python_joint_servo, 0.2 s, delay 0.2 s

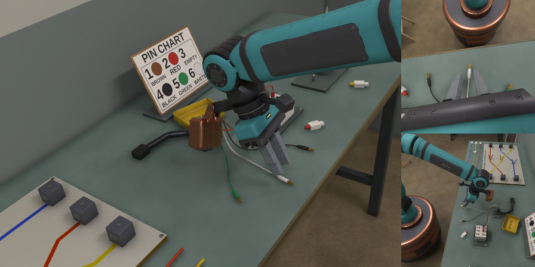R joints 11 8 105 -5 91 -12, 609 -124 41, -42 -2 -91, -4 100 0, 26. Camera 318 500 589, 50 -66 -56, -83 -55 -10
arm.servo_j([0.185, 0.141, 1.837, -0.095, 1.586, -0.202])
arm.gripper.move(0.026)

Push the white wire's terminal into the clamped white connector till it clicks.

arm.servo_j([0.185, 0.142, 1.841, -0.094, 1.579, -0.202])
